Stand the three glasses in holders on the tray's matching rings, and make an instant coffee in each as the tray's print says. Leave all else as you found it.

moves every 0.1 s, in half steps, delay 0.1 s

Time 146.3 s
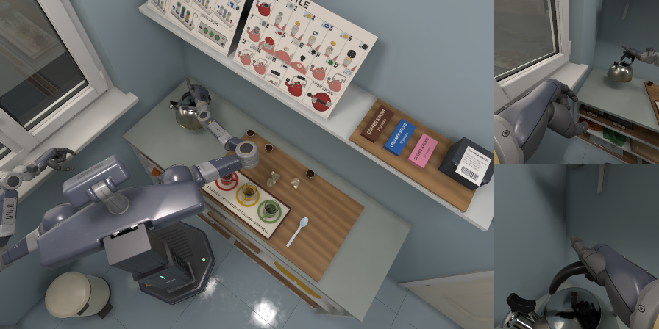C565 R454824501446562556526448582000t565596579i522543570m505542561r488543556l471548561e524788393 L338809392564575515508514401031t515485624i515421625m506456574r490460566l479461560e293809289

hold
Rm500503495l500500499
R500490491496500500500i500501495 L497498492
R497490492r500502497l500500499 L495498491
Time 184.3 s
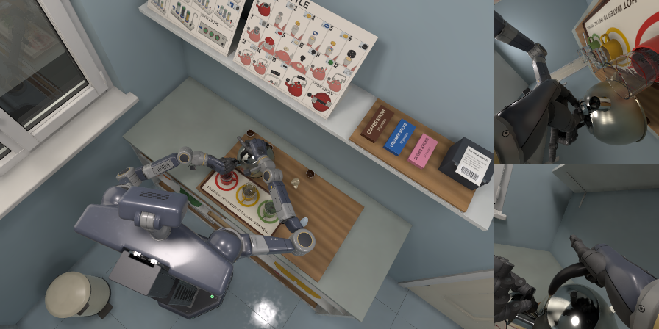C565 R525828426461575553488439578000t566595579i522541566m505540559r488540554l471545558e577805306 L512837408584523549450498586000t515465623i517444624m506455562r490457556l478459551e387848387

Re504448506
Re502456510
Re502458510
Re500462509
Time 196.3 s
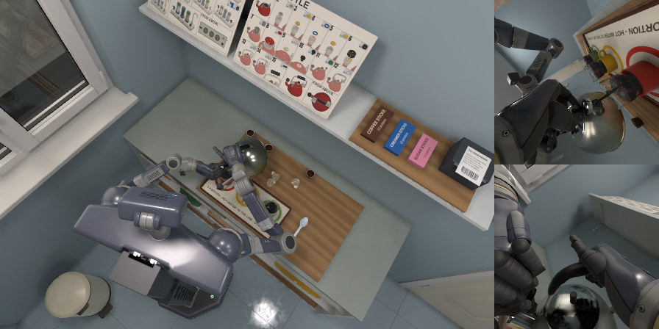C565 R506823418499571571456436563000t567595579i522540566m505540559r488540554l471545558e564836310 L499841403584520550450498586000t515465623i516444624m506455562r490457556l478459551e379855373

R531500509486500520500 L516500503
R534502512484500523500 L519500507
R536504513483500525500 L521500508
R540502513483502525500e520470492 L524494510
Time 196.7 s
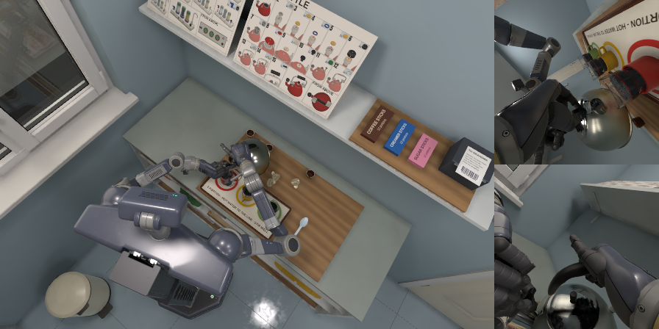C565 R513826420485576564467435569000t567595579i522540566m505540559r488540554l471545558e567832308 L503840404584520550450498586000t515465623i516444624m506455562r490457556l478459551e381854377

R544500515484502528500e518468495 L526490510
R543498516483500530500e513474500 L526486510
R543498516483500530500e506486505 L524486510499500502500
R543502516483502530500e497504510 L522488509495500511500
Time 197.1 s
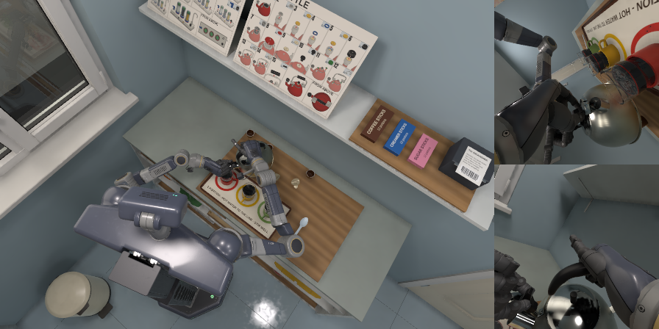C565 R522827424468577556482437576000t567595579i522541566m505540559r488540554l471545558e570827306 L509839407584521550450497586000t516465623i516444624m506455562r490457556l478459551e385851383

R543506516482502529500e491514514 L524490510490500522500
R543508516484500528500e489514517 L524490510489498528500
R541508516485500526500e491510518 L524492510490498526500
R538510514485502526500e493506519 L521496508489500523500
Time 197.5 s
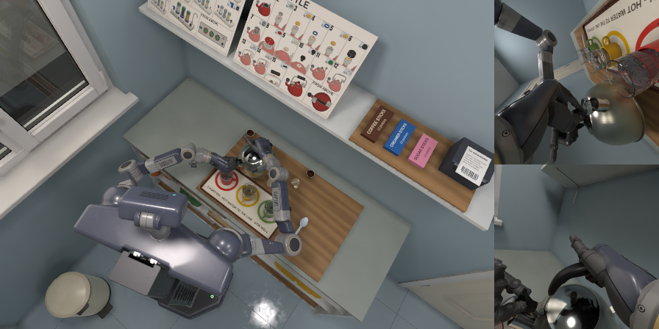C565 R531830429451573548496443582000t567595579i522540566m505540559r488540554l471545558e567831309 L515837410580536548450496587000t516465623i516444624m506455562r490457556l478459551e391840396

R535510510486502524500e494504517 L517498506489500523500
R531508509488500521500e496500518 L513498504490498520500
R527506509488500516500e498496517 L510500503491498518500
R516500503491500509500e503490512 L497506496495500511500
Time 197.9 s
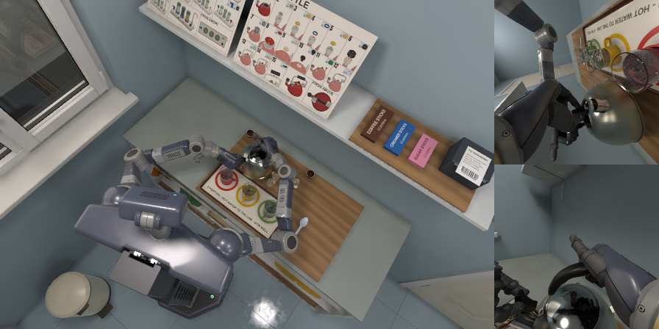C565 R538834432437565542506450586000t567595579i522540566m505540559r488540554l471545558e565834313 L520837412573552545451494587000t516465623i516444624m506455562r490457556l478459551e399829404

Re505490504 L483510489
R502490496e505490503 L477510487
Re505490503 L477510487
Re507486503 L481510489
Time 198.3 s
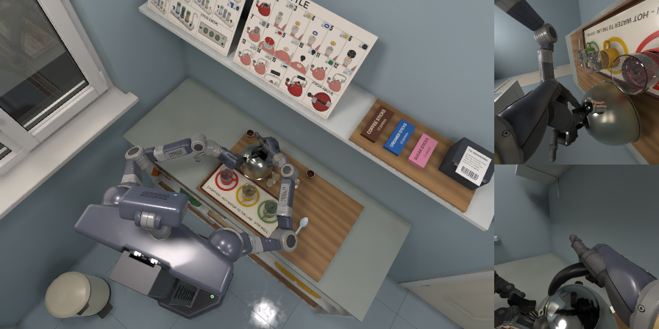C565 R539836432434563541508452588000t567595579i522540566m505540559r488540554l471545558e564835314 L519838412570556544451494587000t516465623i516444624m506455562r490457556l478459551e400828405

Re507486503 L483510489
Re506486505
Re506486505
Re508484506
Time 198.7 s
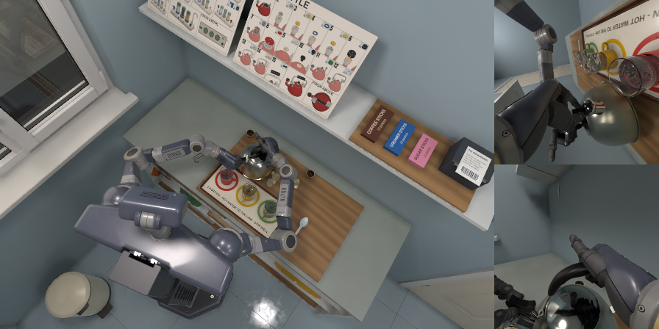C565 R538836432434563541509452587000t567595579i522540566m505540559r488540554l471545558e564835313 L518839412571556544451494587000t515465623i516444624m506455562r490457556l478459551e398829404

Re508484506
Re508484506 L487504489
Re508484506
Re508484506
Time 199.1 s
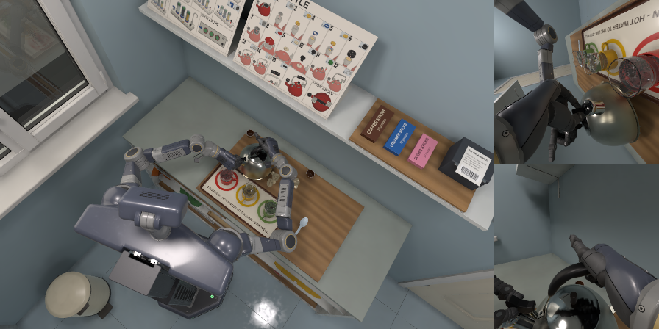C565 R538836432435563541509452587000t567595579i522540566m505540559r488540554l471545558e564835313 L518839411571556544451494587000t515465623i516444624m506455562r490457556l478459551e398829404

Re507484508 L489502490t504479491i504521490
Re507484508 L495500493t500501500i500501500
Re508484506 L498498495t500501500i500498500
Re508486506 L498498495t501502500i500497500
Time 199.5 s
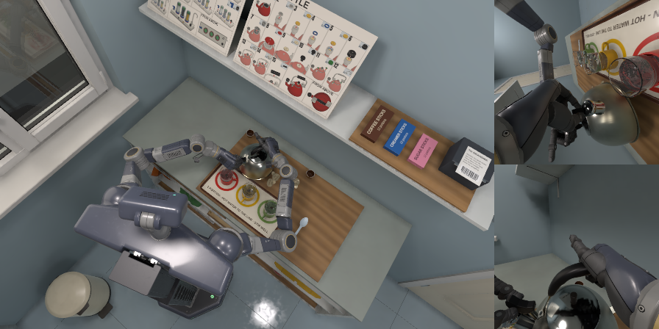C565 R539836432435563542509452587000t567595579i522540566m505540559r488540554l471545558e564835313 L518839412570556544451494587001t515466624i516444624m506455562r490457556l478459551e399829405

Re505488507 L499496497t501502500i500496500
Re505490504 Lt500508500i499491500m500500502r500501502l500501501
Re505490504 L486488491t500516500i499480500m500503504r500502506l501502505
Re504492502 L469472481t500516500i499478500m500500506r500502506l500501504
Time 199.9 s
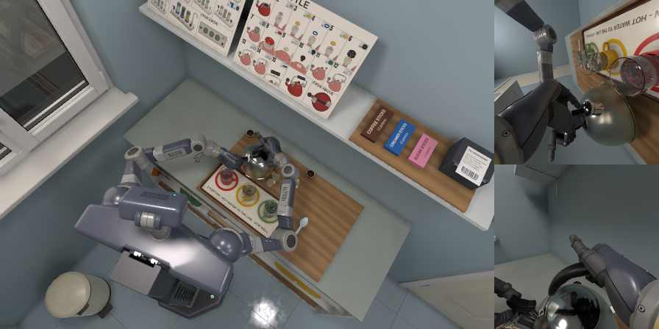C565 R540835433435564541509452587000t567595579i522540566m505540559r488540554l471545558e565834314 L519838411570557543451494587008t515470624i516439625m506455563r490458556l478459551e399828405

Re504492502 L458460473i500487501m500500506r500503504l501502504
Re504492502 L454454471i500497501m500500506r500500504l501501504
Re504492502 L458458473m500500505l501501504
Re504492502 L466466479t500501501m500500504r500499504l500499503
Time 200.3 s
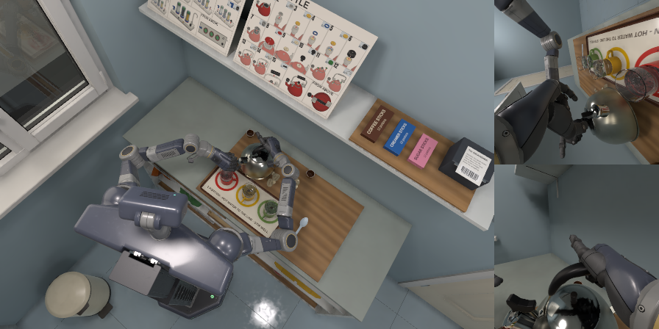C565 R540835432434564541508453588000t567595579i522540566m505540559r488540554l471545558e565834314 L511831407570557543451494587032t515485624i515419625m506456570r490461562l479461556e393826405

Re504492502 L478478485r500500502l500500501
Re504492502 Ll500500501
Re504492502
Re504492502
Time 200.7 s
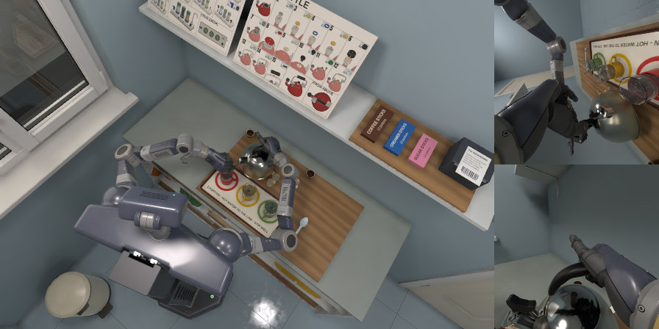C565 R540835432435564541508453588000t567595579i522540566m505540559r488540554l471545558e565834314 L506826404570557543451494587032t515486625i515421626m506456574r490460566l478461559e390824405

Re504492502
Re504492502
Re504494502
Re503494504 L498498499
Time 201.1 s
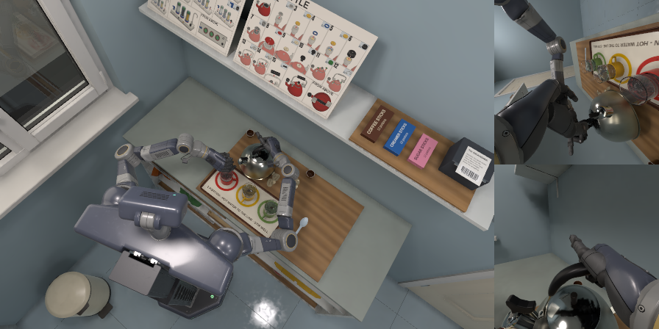C565 R540835432435564541508453588000t567595579i522540566m505540559r488540554l471545558e565834314 L507826404570557543451494587032t515486625i515421626m506456574r490460566l478461560e390824405

Re503494504
Re504492502
Re504492502
Re504494502
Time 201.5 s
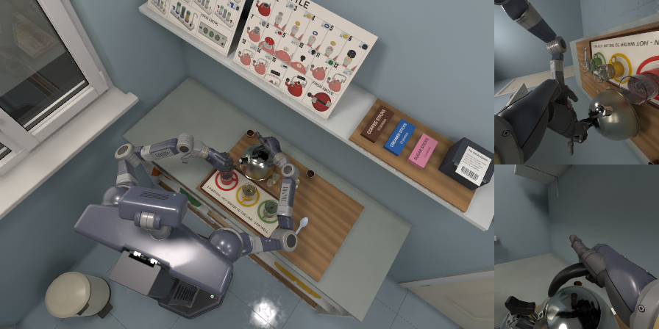C565 R540835432435564541508453588000t567595579i522540566m505540559r488540554l471545558e565834314 L507826404570557543451494587032t515486625i515421626m506456574r490460566l478461560e390824405

Re504494502
Re504492502
Re504492502
Re503492504
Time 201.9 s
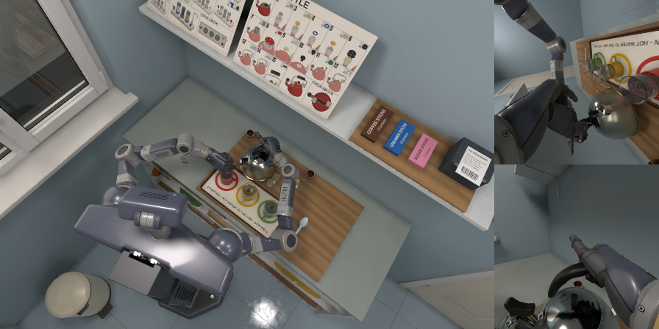C565 R540835432435564541508453588000t567595579i522540566m505540559r488540554l471545558e565834314 L507826404570557543451494587032t515486625i515421626m506456574r490460566l478461560e390824405

Re503492504
Re504492502
Re504494502
Re504494502
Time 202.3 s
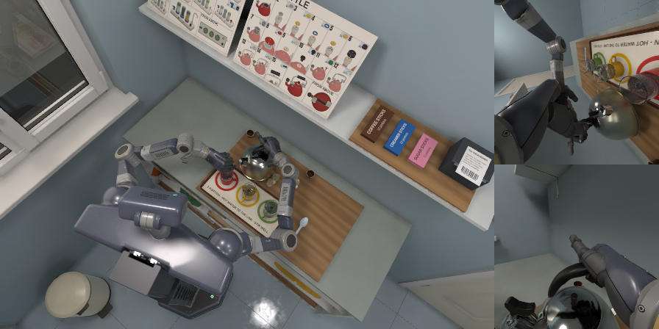C565 R540835433435564541508453588000t567595579i522540566m505540559r488540554l471545558e565834314 L507826404570557543451494587032t515486625i515421626m506456574r490460566l478461560e390824405

Re503494504
Re504494502
Re504492502
Re504492502
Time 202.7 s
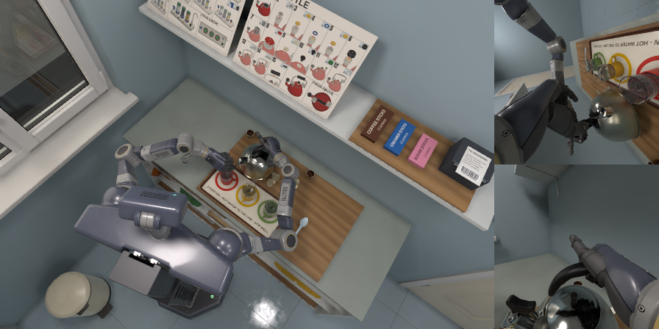C565 R540835433435564541508453588000t567595579i522540566m505540559r488540554l471545558e565834314 L507826404570557543451494587032t515486625i515421626m506456574r490460566l478461560e390824405

Re503494504
Re503494504
Re504492502
Re504492502
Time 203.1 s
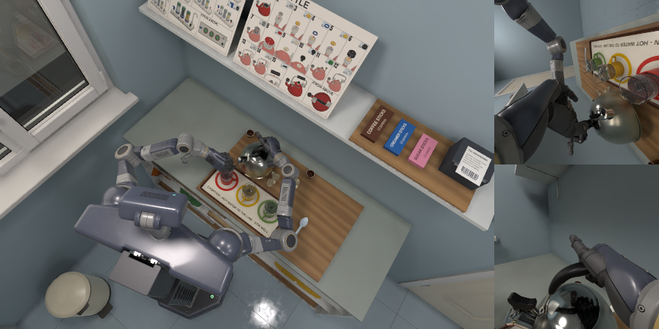C565 R540835433434564541509453588000t567595579i522541566m505540559r488540554l471545558e565834314 L507826404570557543451494587032t515486625i515421626m506456574r490460566l478461560e390824405

Re504494502
Re503494504
Re504492502
Re504492502
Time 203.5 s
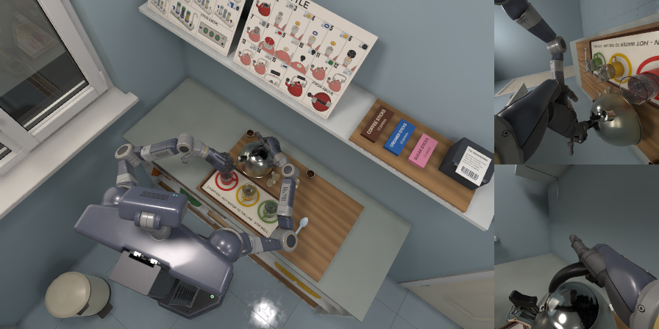C565 R540835433434564541509452588000t567595579i522541566m505540559r488540554l471545558e565834314 L507826404570557543451494587032t515486625i515421626m506456574r490460566l478461560e390824405

Re504492502
Re503492504
Re504492502
Re504492502
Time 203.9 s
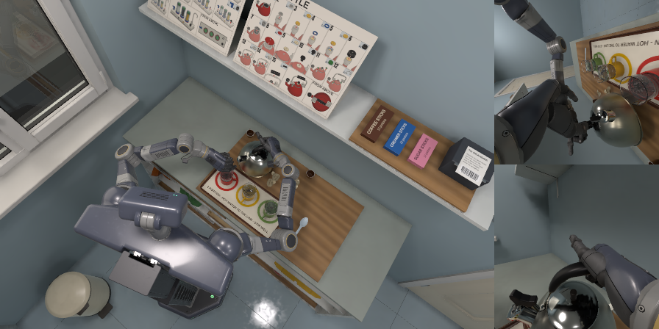C565 R540835433434563541509452588000t567595579i522541566m505540559r488540554l471545558e565834314 L507826404570557543451494587032t515486625i515421626m506456574r490460566l478461560e390824405

Re504494502
Re503494504
Re503494504
Re504492502
